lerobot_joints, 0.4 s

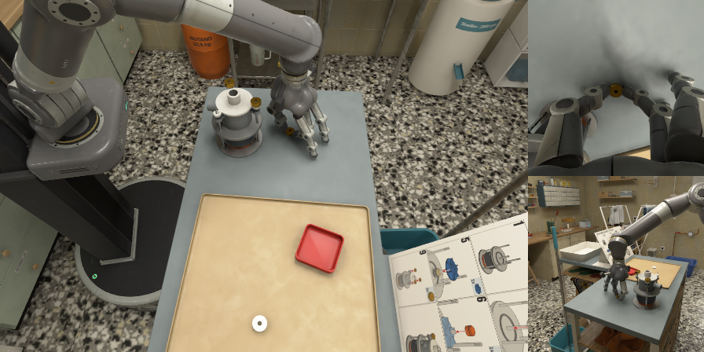R joints 36 37 43 99 -48 65 46, 617 -36 885, 0 0 -100, 71 -70 0, 20, tips 0 -23 176, 30 95 176, 0 20 177, -30 95 176. Torso joints 676. Camera 476 -603 1563, 6 53 -85, 99 -14 -2
{"j1.pos": 35.5, "j2.pos": 36.9, "j3.pos": 42.8, "j4.pos": 99.1, "j5.pos": -47.6, "j6.pos": 65.4, "j7.pos": 45.6, "grip.pos": 13, "thumb_x.pos": 0.0, "thumb_y.pos": -22.8, "thumb_z.pos": 175.7, "index_x.pos": 30.3, "index_y.pos": 94.7, "index_z.pos": 176.2, "middle_x.pos": 0.0, "middle_y.pos": 20.3, "middle_z.pos": 177.4, "ring_x.pos": -30.3, "ring_y.pos": 95.1, "ring_z.pos": 176.4, "t1.pos": 676.4}

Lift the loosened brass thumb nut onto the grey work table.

{"j1.pos": 35.6, "j2.pos": 36.9, "j3.pos": 42.8, "j4.pos": 99.2, "j5.pos": -47.6, "j6.pos": 65.3, "j7.pos": 45.6, "grip.pos": 7, "thumb_x.pos": 0.0, "thumb_y.pos": -21.3, "thumb_z.pos": 175.2, "index_x.pos": 30.3, "index_y.pos": 94.4, "index_z.pos": 176.4, "middle_x.pos": 0.0, "middle_y.pos": 17.8, "middle_z.pos": 176.5, "ring_x.pos": -30.3, "ring_y.pos": 94.7, "ring_z.pos": 176.6, "t1.pos": 676.4}
